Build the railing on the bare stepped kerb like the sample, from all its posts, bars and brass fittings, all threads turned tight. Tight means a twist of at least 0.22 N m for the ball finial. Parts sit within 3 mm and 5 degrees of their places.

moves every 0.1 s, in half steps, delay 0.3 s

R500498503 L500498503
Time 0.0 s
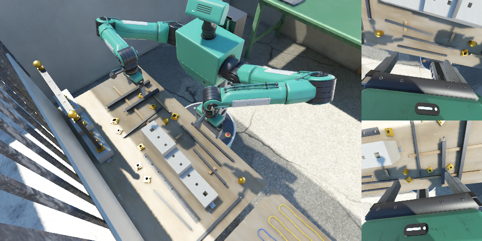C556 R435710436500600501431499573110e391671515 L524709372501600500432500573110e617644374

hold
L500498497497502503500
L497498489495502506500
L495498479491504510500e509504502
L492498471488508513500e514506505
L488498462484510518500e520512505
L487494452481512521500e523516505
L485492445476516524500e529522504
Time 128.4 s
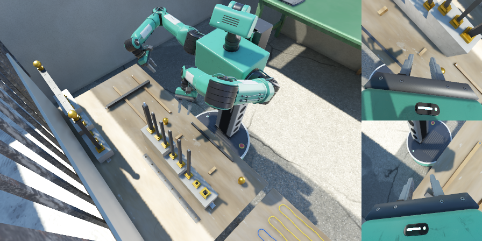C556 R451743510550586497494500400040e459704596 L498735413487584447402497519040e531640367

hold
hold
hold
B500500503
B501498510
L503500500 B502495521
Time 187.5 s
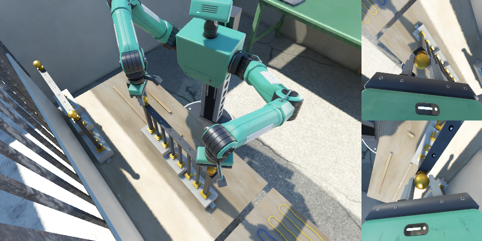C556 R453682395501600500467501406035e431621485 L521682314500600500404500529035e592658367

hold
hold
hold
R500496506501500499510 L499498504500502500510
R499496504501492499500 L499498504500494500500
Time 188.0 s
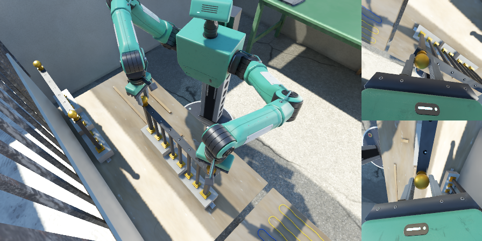C556 R453682394501600500449501414035e431621485 L521682314500600500411500546035e592658367

R499496504500454500500 L502498504499450499500
R499500504500412500500 L500498503499406499500e493488505
R499500504500392500500 L497498503500388500500
R497498503500388500500 L499496504500384500500
R500498503500390500500 L502498504500384500500
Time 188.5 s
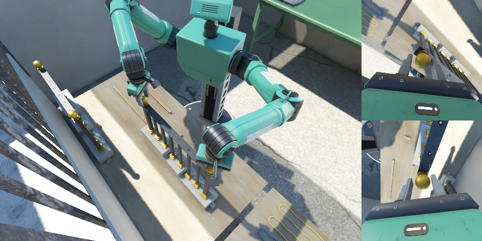C556 R453682395501600501471501404045e429622484 L521682314500600500403500522045e592658367

R502498504500392500500 L502498504500386500500e493490505
R500498506499390501500 L500498503500384500500
R499498504499388501500 L499496504499382501500
R497500503500390500500 L499496504499386501500
R500500503500392500500e482532484 L499498504500386500500e490488505
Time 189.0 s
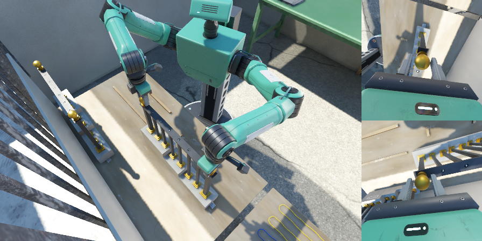C556 R453682395500600501577500436045e418634480 L521683314500600500445501417045e591654369

R500498503500392500500 L500498503500384500500
R499498504500390500500 L499496504500384500500
R499500504500388500500e485532484 L499498504500384500500
R500500503500388500500 L499498504500384500500
R500498503500390500500 L500498503500384500500e490486508
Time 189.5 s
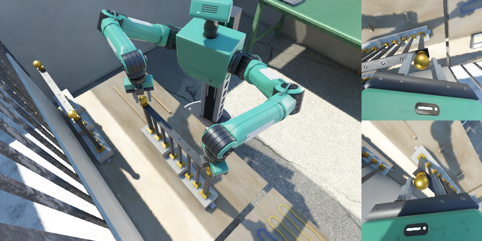C556 R453682395500600501597500524045e414640477 L521682314500600500539500408045e592652370

R500498503500392500500 L500498503499386499500
R499498504500390500500e492526485 L500496503499384499500
R497498503500390500500e498510493 L500496503500384500500
R500498503500390500500e501502496 L500496503500386500500
R503498503500390500500 L502498504500384500500
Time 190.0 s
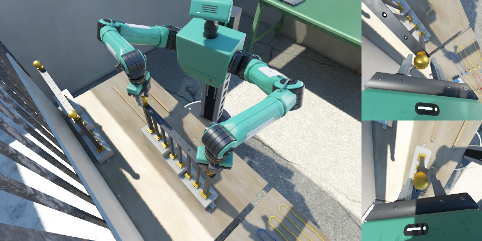C556 R453682395500600500527500596045e410649474 L521683314500600500600500494045e591648372

R500498503500388500500e501502496 L502498504500384500500
R499500501500390500500 L499498504500386500500
R500498503499390501500e503498500 L499496504499384499500
R500500503500396500500e504498498 L499496504500392500500
R499496504500436500500 L502496504500432500500
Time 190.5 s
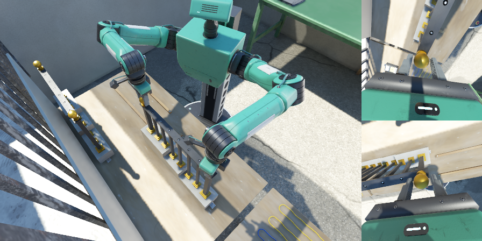C556 R452682394500600500430500571045e409650473 L521683313500600500551500586045e591645374

R500498503500480500484 L500498503500478500484
hold
R500500503500500500500
hold
R499500504500508500500 L500498503500508500500
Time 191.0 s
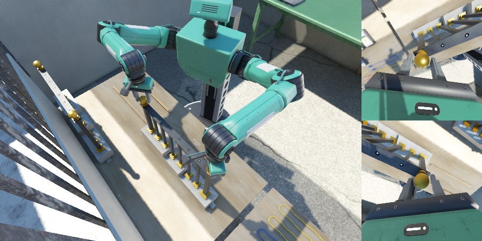C556 R453682394500600500402500519035e409650473 L521682314500600500490500600035e590642376

R500500503500550500500 L500498503500548500500
R500500503500594500490e509478508 L500498503500592500490e497512492
R500500503500612500500 L499498504500614500500
R499500504500616500500e513472512 L500498506500616500500
R499500504500616500500 L499498504500616500500
